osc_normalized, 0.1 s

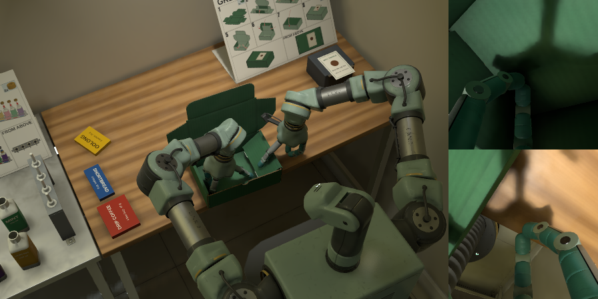R 526 -174 848, 9 1 -100, 8 -100 -1, 61, tips 0 -101 136, 7 3 148, -7 3 148. L 536 75 817, 7 22 -97, -11 -97 -23, 72, tips 0 117 123, 8 -3 146, -6 -4 146. Base. Camera -363 394 2262, 56 -22 -80, -42 -90 -4

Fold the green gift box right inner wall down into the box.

[0.001, 0.008, -0.003, 0.000, 0.005, 0.000, 0.46, 0.000, 0.000, 0.000, -0.016, -0.010, -0.012, 0.012, -0.006, -0.009, 0.000, 0.000, 0.000, 0.000, 0.000, 0.000, 0.02, 0.000, 0.000, 0.000, 0.000, 0.000, 0.000, 0.000, 0.000, 0.000, 0.000, 0.000, 0.000]
